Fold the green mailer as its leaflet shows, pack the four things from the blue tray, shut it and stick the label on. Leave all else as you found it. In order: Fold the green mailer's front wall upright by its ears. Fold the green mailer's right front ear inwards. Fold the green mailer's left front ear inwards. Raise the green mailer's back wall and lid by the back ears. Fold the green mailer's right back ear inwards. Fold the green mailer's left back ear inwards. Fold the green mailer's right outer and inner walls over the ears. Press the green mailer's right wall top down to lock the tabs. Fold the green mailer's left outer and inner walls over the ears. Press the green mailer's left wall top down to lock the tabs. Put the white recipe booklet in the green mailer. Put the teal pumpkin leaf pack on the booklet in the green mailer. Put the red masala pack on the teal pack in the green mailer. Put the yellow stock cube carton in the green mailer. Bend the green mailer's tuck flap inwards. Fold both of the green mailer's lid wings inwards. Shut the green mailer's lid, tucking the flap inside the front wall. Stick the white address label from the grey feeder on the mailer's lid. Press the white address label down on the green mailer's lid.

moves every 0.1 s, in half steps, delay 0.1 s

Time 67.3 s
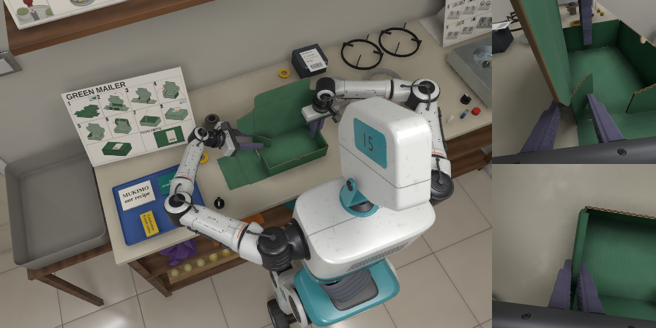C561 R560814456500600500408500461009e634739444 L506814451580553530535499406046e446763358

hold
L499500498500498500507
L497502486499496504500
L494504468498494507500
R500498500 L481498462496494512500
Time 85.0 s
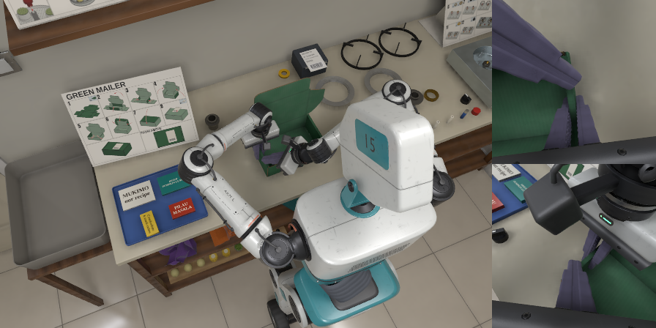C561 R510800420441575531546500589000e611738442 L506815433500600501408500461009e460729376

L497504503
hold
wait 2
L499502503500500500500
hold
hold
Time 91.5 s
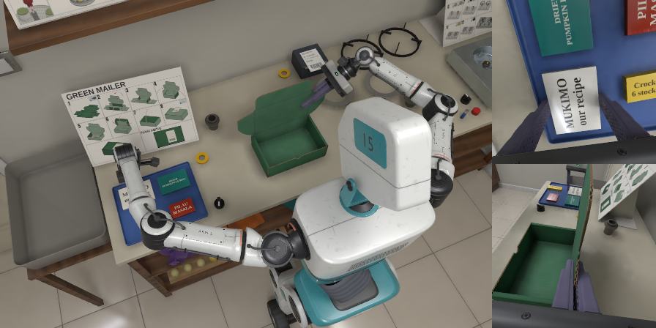C561 R545781467425558468461500592003e652753440 L393819395487599495537500407084e438739333

hold
hold
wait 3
L515452501500504500500
L536408507500510500500
L571416516500522500500
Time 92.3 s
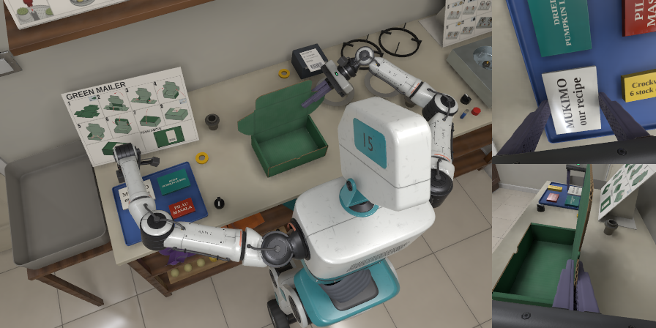C561 R545781467425558468461500592002e652753440 L394815395487599495536500407084e438738332

L604452526499534498500
L620476530497542499500e502484487
L625482532499544498500e503482497
L627484532499542498500
L627486532499542498500
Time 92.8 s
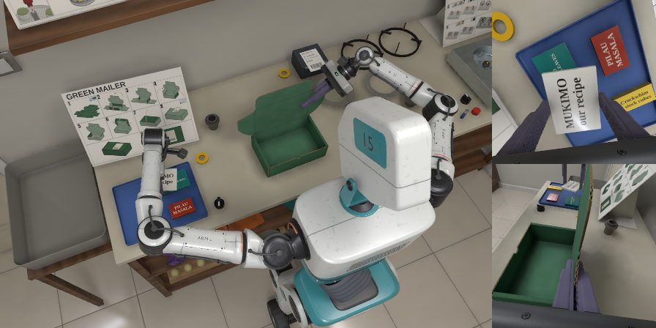C561 R545781467425558468461500592002e652753440 L421801401485599500505500400084e438733327

L627486532499544498500
L628486531499544498500e510474537
L628488531499542498500
L627486533499542498500
L626488536499546498500
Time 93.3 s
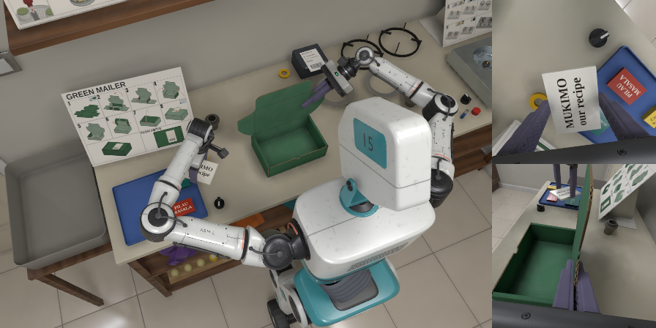C561 R545781467425558468461500592002e652753440 L452798409486599504469500405084e440727336

L626488536501550497500e529474566
Re500492500 L625490540501554497500e534474571
L623492545499556498500e541478579
L621496548499556498500e549486583
L621496552501552497500e557490582
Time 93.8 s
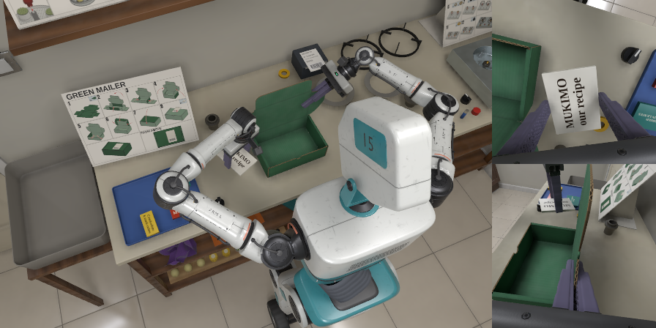C561 R545781467425558468461500592002e652752440 L489794421490599510426499433084e449720356

L617498554501540497500e566492583
L616500556502526499500e576492582
L616502556502514499500
L614508557
L604528554
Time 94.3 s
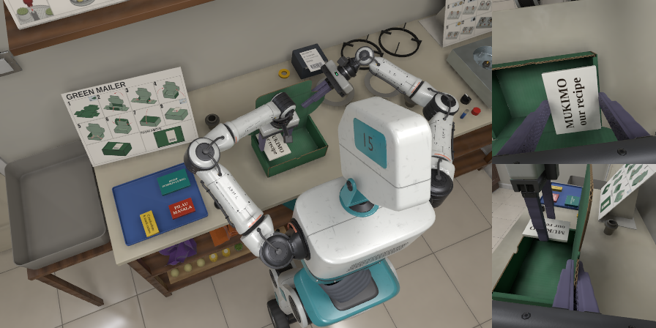C561 R545781467425558468461500592002e652752440 L522794435494599512408499460084e469718379

L592554547
L554588530
L519608513e521550525
R500500500 L501588504e504540513
L498550501e500522506
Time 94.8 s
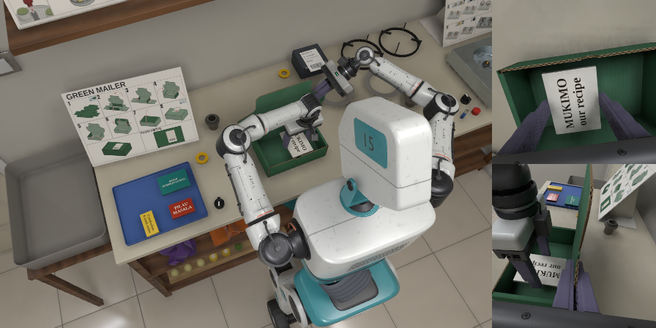C561 R545781467425558468461500592002e652752440 L541812445494599512408500461084e487728393

L497520499500500500500
L497506499500500500510
L498502501500500500509
hold
hold
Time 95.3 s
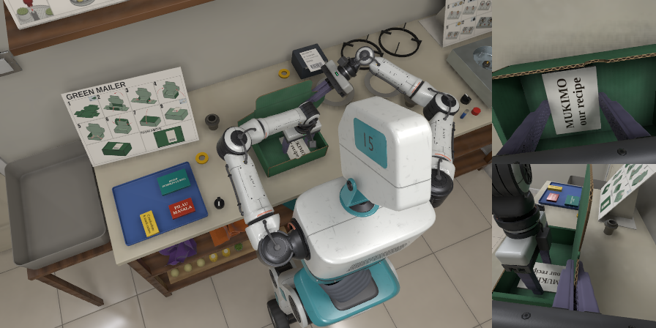C561 R545781467425558468461500592002e652752440 L541819445495599513408500461084e487731394

hold
hold
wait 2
L500446500
L496396499500500500504
L482380491
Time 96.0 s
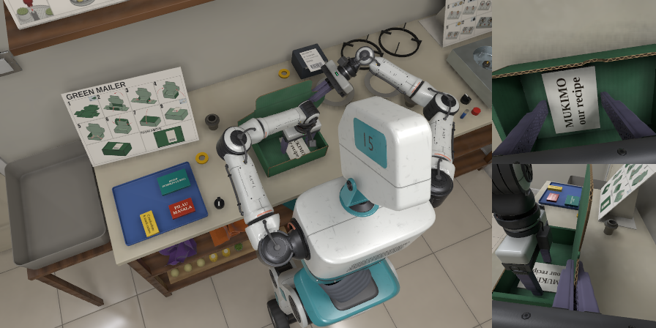C561 R545781467425558468461500592002e652752440 L541815445495599513408500461093e486729393

L463396479498500501514
L431432464
L405470449500500500510e416478437
L392496443e406492428
L391506444498500501507e410506425
